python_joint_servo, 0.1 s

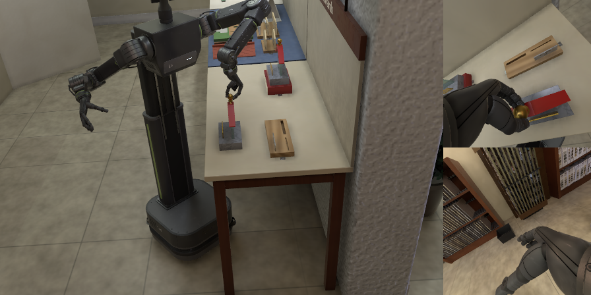R joints -55 18 81 135 80 -60 73, 234 -512 314, 79 39 -47, 27 -91 -30, 81, tips 13 -10 103, 18 89 104, 3 90 105, -11 90 102, -24 88 86. L joints 117 27 -126 124 98 -68 156, 383 84 234, -19 -42 -88, -29 -84 46, 21, tips 12 -18 105, 20 -51 106, 6 -52 106, -9 -36 47, -19 -35 43. Torso joints 870. Base. Camera 1879 -1162 1246, -66 51 -55, 65 76 -7
right.servo_j([-0.961, 0.314, 1.421, 2.350, 1.394, -1.046, 1.274])
right.gripper.move(0.081)
right.move_thumb(0.013, -0.010, 0.103)
right.move_index(0.018, 0.089, 0.104)
right.move_middle(0.003, 0.090, 0.105)
right.move_ring(-0.011, 0.090, 0.102)
right.move_little(-0.024, 0.088, 0.086)
left.servo_j([2.049, 0.476, -2.206, 2.159, 1.704, -1.183, 2.729])
left.gripper.move(0.021)
left.move_thumb(0.012, -0.018, 0.105)
left.move_index(0.020, -0.051, 0.106)
left.move_middle(0.006, -0.052, 0.106)
left.move_ring(-0.009, -0.036, 0.047)
left.move_little(-0.019, -0.035, 0.043)
torso.move(0.870)
base.move(0.000, 0.000, 0.000)

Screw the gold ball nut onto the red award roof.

right.servo_j([-0.962, 0.313, 1.421, 2.351, 1.395, -1.046, 1.274])
left.servo_j([2.040, 0.473, -2.212, 2.158, 1.693, -1.178, 2.735])
left.gripper.move(0.006)
left.move_thumb(0.013, -0.030, 0.103)
left.move_index(0.019, -0.045, 0.104)
left.move_middle(0.005, -0.046, 0.103)
left.move_little(-0.018, -0.035, 0.043)
